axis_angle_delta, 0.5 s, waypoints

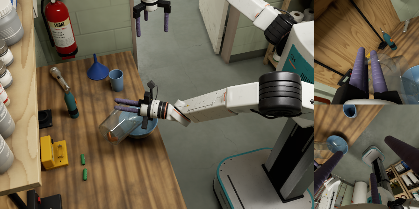R 593 -394 356, 0 0 -100, 0 -100 0, 116. L 793 -127 238, 88 -47 -1, -41 -77 -49, 18. Camera 861 642 1117, -18 -63 -76, -96 28 0

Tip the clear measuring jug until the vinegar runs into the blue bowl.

right position: 0.0 0.1 0.0
left position: -2.3 -1.6 0.2; rotation: 0.60 -0.80 -0.01 11.2; gripper: 0.0
